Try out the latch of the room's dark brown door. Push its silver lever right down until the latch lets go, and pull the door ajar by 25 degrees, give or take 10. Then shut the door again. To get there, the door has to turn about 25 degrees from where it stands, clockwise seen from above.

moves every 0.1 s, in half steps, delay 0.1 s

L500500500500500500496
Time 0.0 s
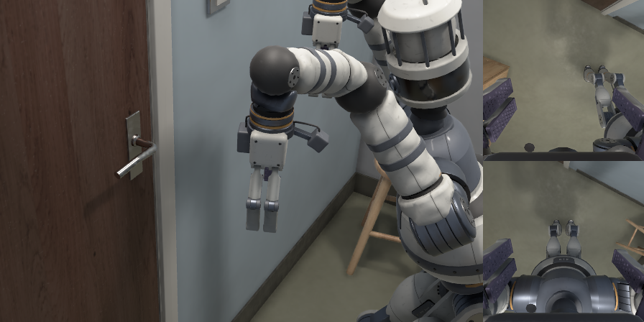C533 R546654556500600500512500599120e573630608 L516663466500600500512500599120e556635513

L492504506506498501500
L479510517512494503488
L464518530522488503500
L452524542530484505481
L447526548535482507500
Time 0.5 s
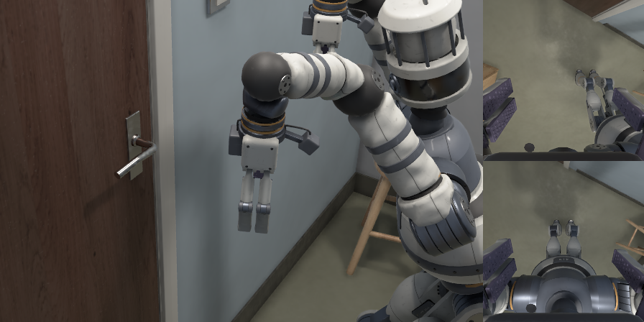C533 R546654556500600500512500599120e573630608 L512665470498600509507491599120e555635511

L442528551535482507473
L440528551535482507500
L440528551537480509475e480514491
L440528551537480509500
L442528551537480509493
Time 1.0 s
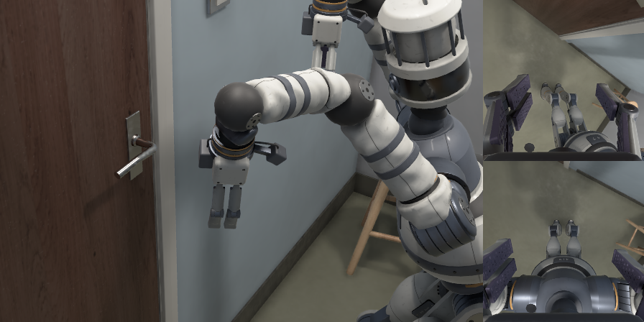C533 R546654556500600500512500599120e573630608 L498672482489592537493462592086e551638507

L442526551537480509500
L442526549537480509493
L442524549537480507500
L445524548535482507493e485516502
L447522548535480507500e486516507
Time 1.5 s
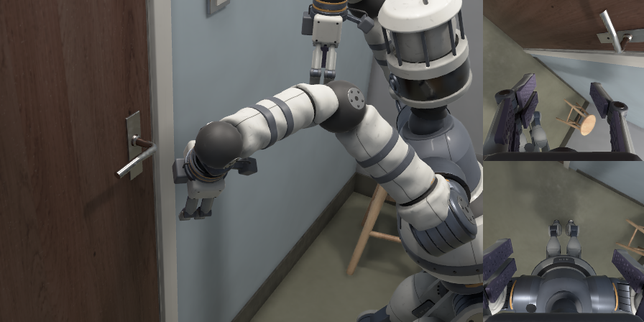C533 R546654556500600500512500599120e573630608 L484678495477577560483436575068e547640506

L447522548535480509493e487516509
L449520547535480509500
L450520543535480509493
L452518542537480507500
L454516542537480507500
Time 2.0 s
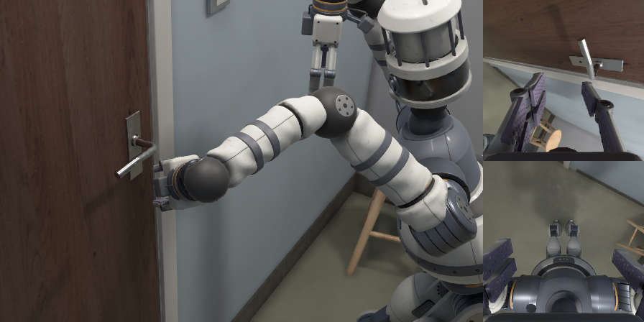C533 R546654556500600500512500599120e573630608 L471684506462555574478417550050e544644507

L457514541535480507500
L459514541535480509500e491514512
L462512538535480507500e491514512
L464510536535480507500e491514512
L470506530533482506500
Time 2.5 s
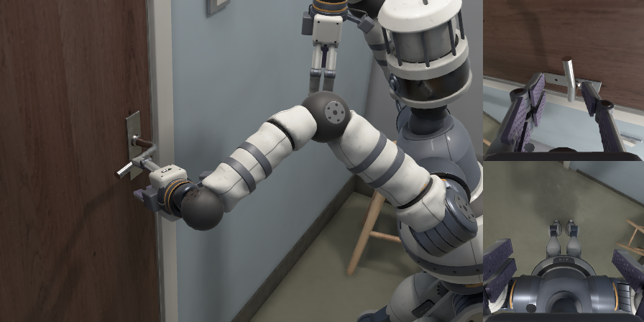C533 R546654556500600500512500599120e573630608 L461687516447529580477405519050e542647509

L477506525530484505500
L477506527519488505500
L470506536510494502500
L469506540
L473506534
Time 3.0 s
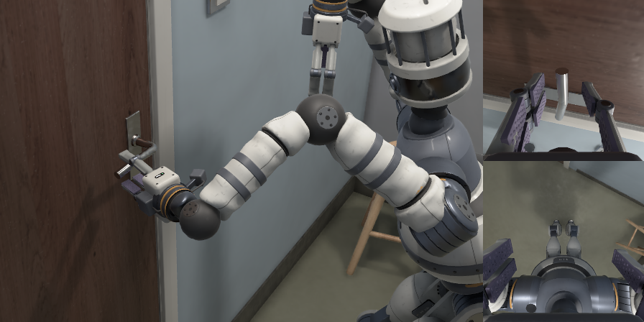C533 R546654556500600500512500599120e573630608 L454688524439512578480402500050e540650510

L484504523
hold
hold
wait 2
L500500500500500500460
L500500500500500500460
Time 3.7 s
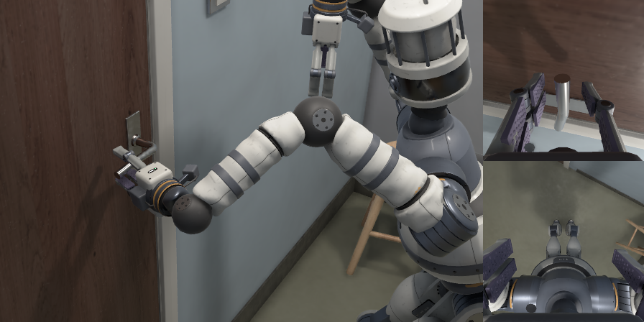C533 R546654556500600500512500599120e573630608 L451689527439513578480402500050e539652512

L500500500500500500460
L500500500500500500460
L500500500500500500470
hold
L500500500502500500500
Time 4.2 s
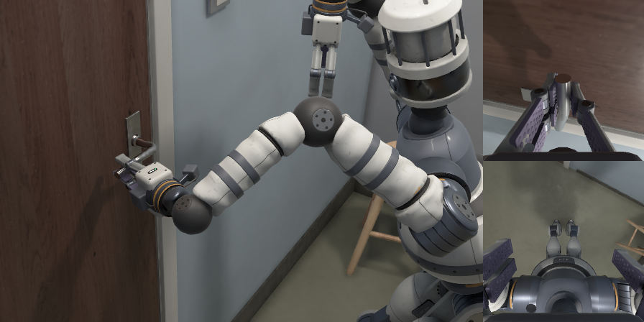C533 R545654556500600500512500599120e573630608 L451689527439513578479402499015e539652512

L500510500512500495500
L500520500522500487500e486516488
L501530502532500479500e483522485
L503532505536500478500
L504534507537500476500
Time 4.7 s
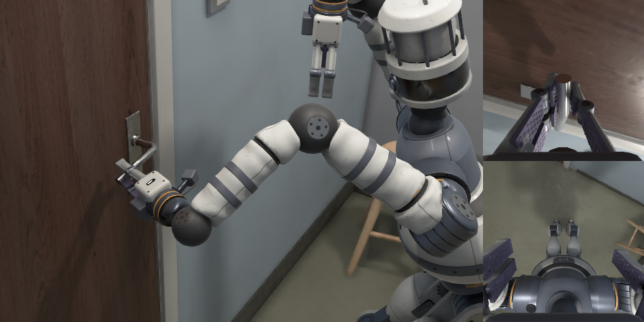C533 R545654556500600500512500599120e573630608 L452693528440505580471406484014e537654510

L506532510536500478500
L505532512536500478500
L507530514537500476500
L509530515537502476500
L510528517535502476500e489520495
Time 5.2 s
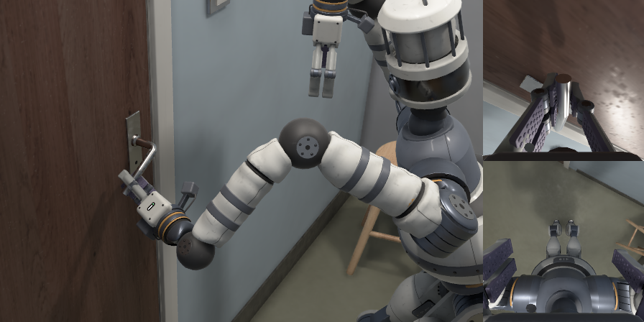C533 R546654555500600500512500599120e573630607 L453700530439491579455422456014e534659505

L510526519534502478500
L512522517530502479500
L517516506520504486500
L527516501511508488500
L540516489504510491500
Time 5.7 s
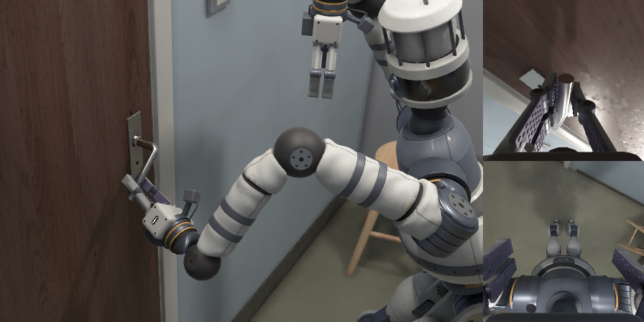C533 R545654555500600500512500599120e573630608 L455703531438481576447439441017e532662503

L551516480502512490500
L564516467502516492500
L573516455500518494500e505486448
L581514442497520495500e510480418
L585512433497522497500e518480397
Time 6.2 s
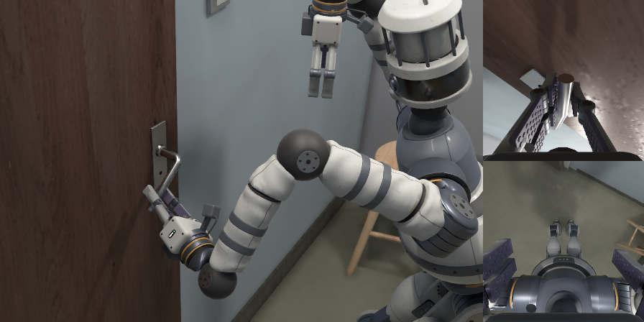C533 R545654555500600500512500599120e573630608 L468703521446482582442438448016e533659496

L588510423497522497500e527482385
L585508416496522499500e536488381
L582506411496520499500e547492380
L578504410496520499500e551500389
L572504413499518498500e546508408
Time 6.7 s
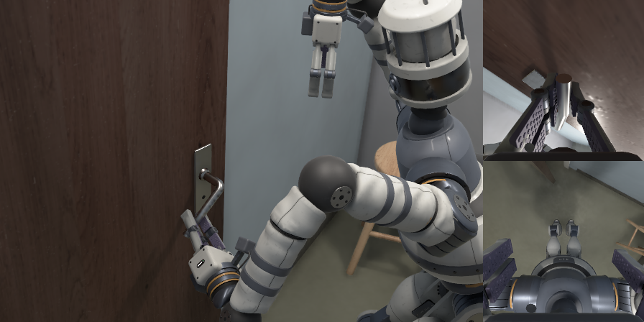C533 R545654556500600500512500599120e573630608 L488703501463485591435434462015e540655469

L562504417499516498500e542514422
L551504428500514498500e534514440
L542504440500512498500e532516446
L530504456500508498500e530514456
L522504470501504496500
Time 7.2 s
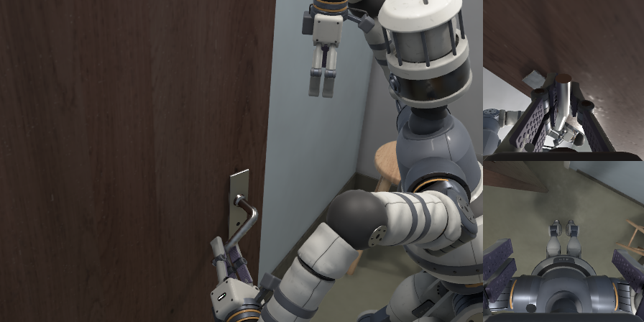C533 R546654555500600500512500599120e573630608 L501703483476485596431433472014e550658451

L512504485499502496500
hold
hold
hold
L495504511499498498500
L488504522499494498500
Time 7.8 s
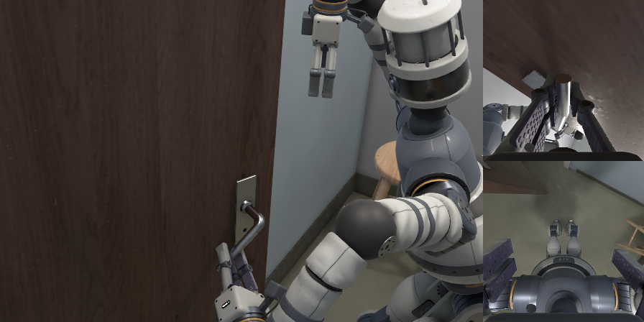C533 R545654555500600500512500599120e573630607 L503703480477485596430433473014e552659447

L478504540499492498500
L471504550499490498500
L462504562499488496500
L453504571501486496500
L443504580500484498500
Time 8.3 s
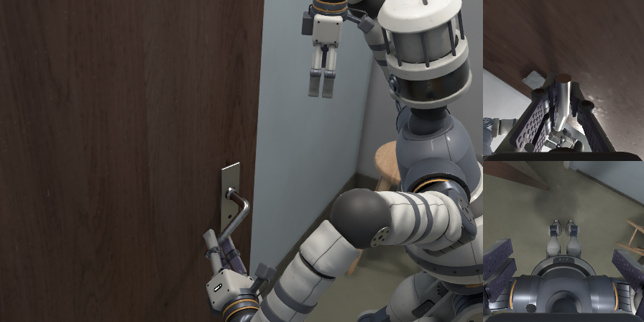C533 R546654555500600500512500599120e573630607 L495703491469485594433433467014e551657451

L435504585500482498500e470494544
L428504587499482498500e464496553
L425504586499482496500
L421504583499482496500
L422504579500482498500
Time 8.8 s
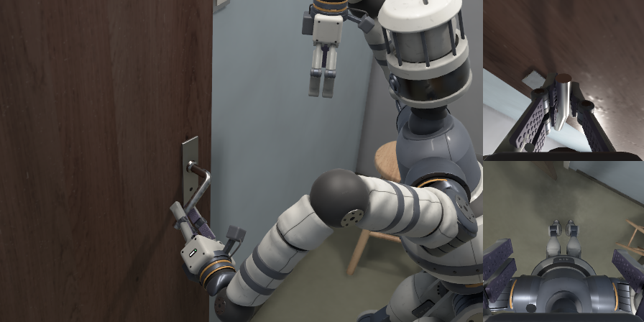C533 R546654555500600500512500599120e573630607 L478703512454485588439433457014e544655461

L424504572500482498500
L430504563500484498500e471514550
L439504553501486496500
L448504544501488496500
L458504535501492496500
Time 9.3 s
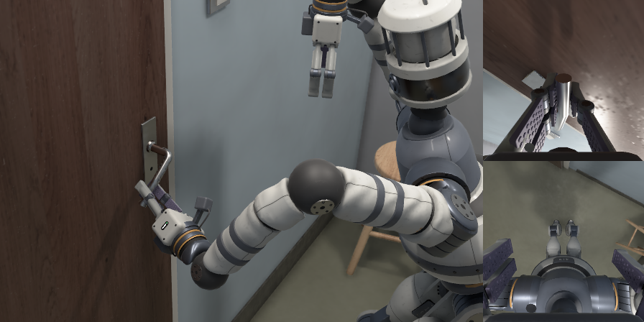C533 R545654556500600500512500599120e573630608 L460703527442485580446434448014e536659473

L466504527499494498500
L475500516494496500500
L479496509488496505500
L484488498478498513500
L481482495469498517500
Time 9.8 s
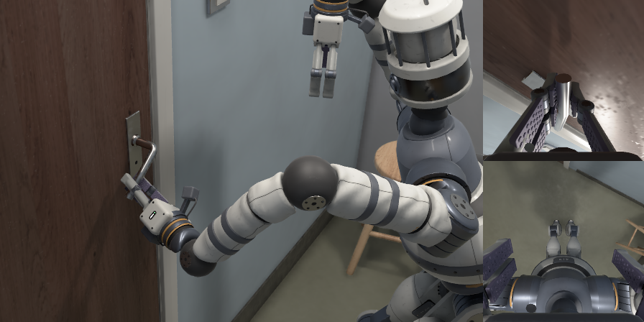C533 R546654555500600500512500599120e573630608 L454702531439487578450430449014e534660478

L481478495464498520500
L483476496464498520500e514466524
L482474498464498520500
L484472498462498521500
L486472499462498521500
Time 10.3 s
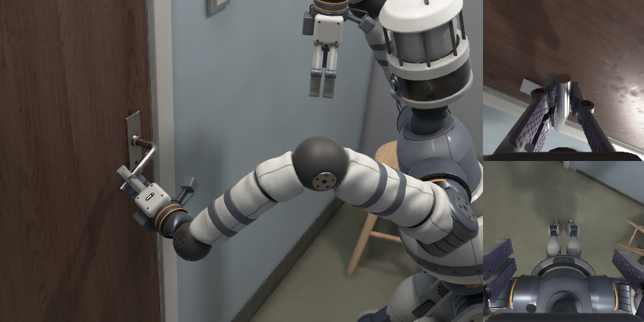C533 R546654555500600500512500599120e573630608 L452695528440500580464411473014e537653481

L490472498464498520500
L497474495468500519500
L503478495473500518500
L506486493483502510500
hold
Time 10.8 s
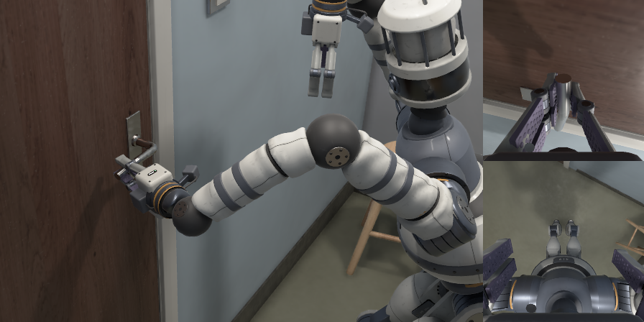C533 R545654556500600500512500599120e573630608 L452689527439512578479402499014e543645485

hold
hold
L503498497497500503525
hold
hold
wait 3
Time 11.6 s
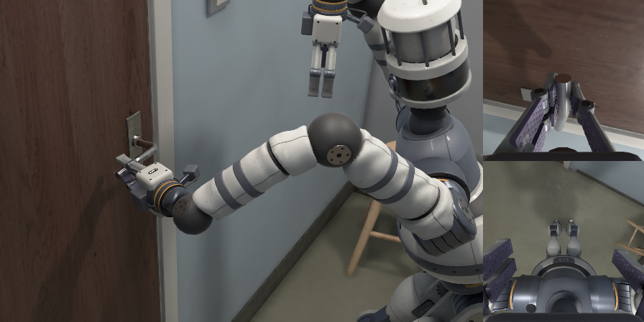C533 R545654556500600500512500599120e573630608 L452689527439513578479402500019e543644485

hold
L498500500500500500500
L507498489500500500520
L522496470
L542492447500500500540e527478474
